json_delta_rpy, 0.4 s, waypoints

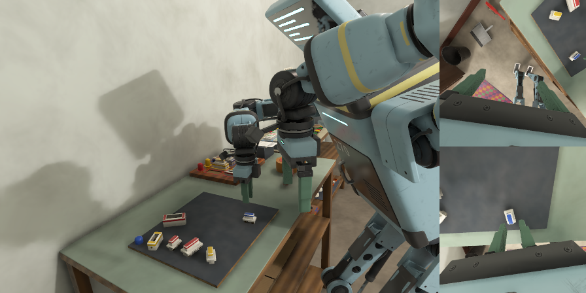R 417 -47 100, 0 0 -100, -42 -91 0, 27. L 345 260 268, 0 0 -100, 0 -100 0, 110. Base. Camera 488 774 539, 1 -95 -30, -100 2 -9

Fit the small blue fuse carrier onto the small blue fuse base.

{"right": {"position": {"x": -1.3, "y": 9.1, "z": -60.5}, "rotation": {"roll": 0.0, "pitch": 0.0, "yaw": 1.0}}, "left": {"position": {"x": -0.1, "y": -0.2, "z": -0.1}}, "base": {"forward": -0.2, "left": -0.1, "turn_left": 0.0}}
